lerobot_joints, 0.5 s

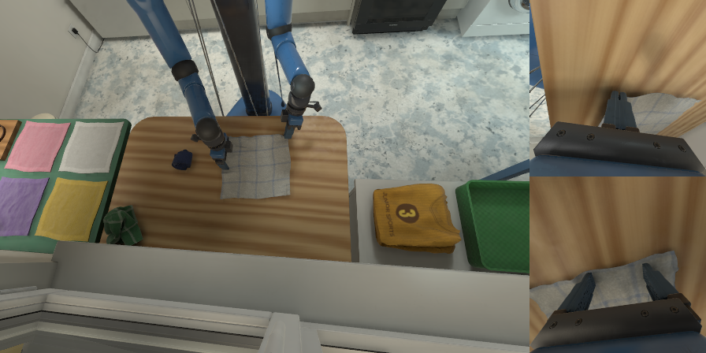R joints -29 10 95 0 -105 -61, 446 -16 151, 0 0 -100, -100 0 0, 85. L joints 18 -23 126 18 -91 -97, 349 231 164, 30 -23 -93, 95 19 26, 2. Torso joints 638. Base. Camera 812 276 1028, -31 -14 -94, -8 99 -12
{"right_j1.pos": -28.6, "right_j2.pos": 10.2, "right_j3.pos": 94.6, "right_j4.pos": -0.1, "right_j5.pos": -104.7, "right_j6.pos": -61.3, "right_grip.pos": 90, "left_j1.pos": 18.1, "left_j2.pos": -22.5, "left_j3.pos": 126.5, "left_j4.pos": 18.0, "left_j5.pos": -90.8, "left_j6.pos": -96.7, "left_grip.pos": 2, "t1.pos": 638.0, "forward.pos": 0.0, "left.pos": 0.0, "turn_left.pos": 0.0}

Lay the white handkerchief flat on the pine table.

{"right_j1.pos": -28.9, "right_j2.pos": 9.5, "right_j3.pos": 95.0, "right_j4.pos": -0.1, "right_j5.pos": -104.5, "right_j6.pos": -61.0, "right_grip.pos": 93, "left_j1.pos": 16.6, "left_j2.pos": -24.7, "left_j3.pos": 127.6, "left_j4.pos": 15.6, "left_j5.pos": -87.7, "left_j6.pos": -98.3, "left_grip.pos": 5, "t1.pos": 637.8, "forward.pos": 0.1, "left.pos": 0.2, "turn_left.pos": 0.0}
